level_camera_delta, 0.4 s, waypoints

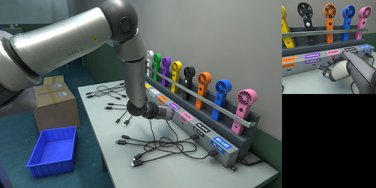R 110 399 638, 14 65 74, 98 0 -19, 2, tips 13 28 103, 14 49 105, 5 38 53, -8 36 47. Base. Camera 1269, 0 43 90, 100 -1 0

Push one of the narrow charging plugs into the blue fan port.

R480552529496482501498t501509497i501492496m500500500r500499501 B500500500
